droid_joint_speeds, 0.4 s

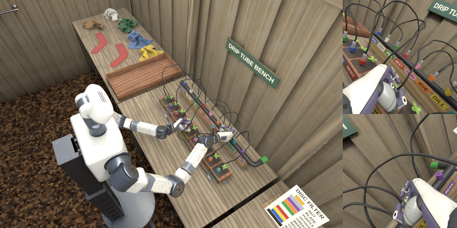R joints 35 12 -29 75 -16 -36 119, 783 -125 1014, 73 59 -35, 64 -77 2, 7, tips 17 31 106, 18 63 108, 6 43 72, -10 41 64, -22 39 58. L joints 17 16 -49 99 -41 -58 147, 603 38 938, 75 -55 -36, -59 -81 1, 7, tips 18 -31 106, 18 -62 108, 6 -44 65, -10 -42 57, -23 -41 52. Torso joints 784. Base. Camera 78 -638 2204, 29 53 -80, 87 -49 -1

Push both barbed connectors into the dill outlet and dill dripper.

[0.01, 0.01, -0.02, 0.00, 0.00, -0.02, 0.00, 0.94, 0.000, 0.004, 0.000, 0.000, 0.000, 0.000, 0.000, 0.001, 0.005, 0.000, -0.003, 0.005, 0.000, 0.000, 0.000, 0.00, 0.00, 0.00, -0.01, -0.01, 0.00, 0.00, 0.94, 0.000, 0.000, 0.000, 0.000, 0.000, 0.000, 0.000, 0.001, 0.013, 0.000, 0.007, 0.017, 0.002, 0.007, 0.012, 0.004, 0.000, 0.000, 0.000]
